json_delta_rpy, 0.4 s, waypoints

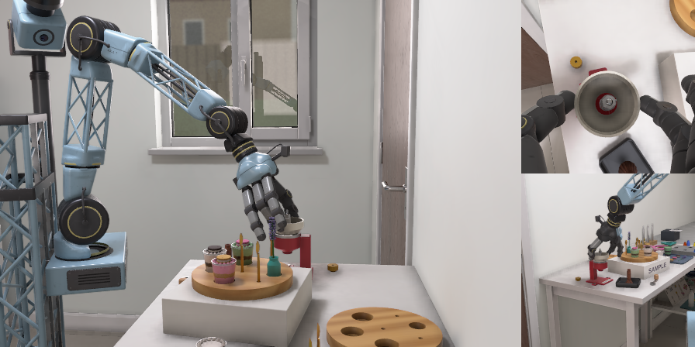R 559 -375 137, 42 -37 -83, -61 -79 4, 75, tips 0 -51 176, 30 95 176, 0 47 178, -30 94 176. Camera 222 -1555 417, 23 96 -14, 97 -23 -1

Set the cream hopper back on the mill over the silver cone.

{"arm": {"position": {"x": -0.4, "y": -0.3, "z": 10.3}, "grip": 0.54, "thumb": {"thumb_x": 0.0, "thumb_y": -3.3, "thumb_z": 0.9}, "index": {"index_x": 0.0, "index_y": -0.1, "index_z": 0.1}, "middle": {"middle_x": 0.0, "middle_y": 3.6, "middle_z": -0.1}, "ring": {"ring_x": 0.0, "ring_y": -0.1, "ring_z": 0.1}}}
